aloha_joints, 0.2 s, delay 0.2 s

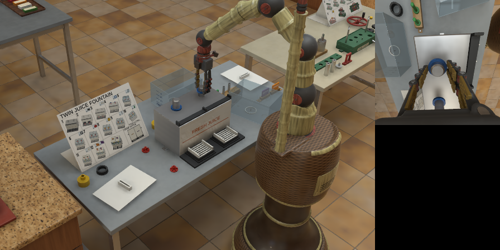R joints -14 6 32 95 2 46 -78, 544 133 239, 0 2 -100, -100 -1 0, 54. Torso joints 192. Base. Camera -990 1608 1616, 59 -53 -61, -66 -75 1
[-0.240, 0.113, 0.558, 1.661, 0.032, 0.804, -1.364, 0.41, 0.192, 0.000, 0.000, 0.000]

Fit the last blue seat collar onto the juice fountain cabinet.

[-0.239, 0.117, 0.568, 1.667, 0.036, 0.776, -1.145, 0.34, 0.192, 0.000, 0.000, 0.000]
